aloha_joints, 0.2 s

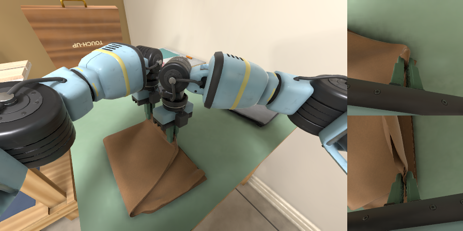R joints 129 21 -87 90 -82 92 -141, 531 -51 54, -5 7 -100, 51 -86 -8, 7. L joints 135 -9 -105 30 -73 94 70, 657 17 55, -4 8 -100, 52 -85 -8, 6. Torso joints 274. Base. Head -9 39. Camera 238 -13 385, 77 -12 -63, -15 -99 0
[2.348, -0.161, -1.833, 0.532, -1.280, 1.643, 1.215, 0.06, 2.260, 0.361, -1.518, 1.568, -1.429, 1.605, -2.464, 0.07, 0.274, 0.000, 0.000, 0.000, -0.150, 0.681]

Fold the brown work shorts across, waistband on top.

[2.341, -0.140, -1.821, 0.574, -1.280, 1.587, 1.238, 0.06, 2.263, 0.366, -1.540, 1.581, -1.463, 1.608, -2.459, 0.06, 0.274, 0.000, 0.000, 0.000, -0.149, 0.682]
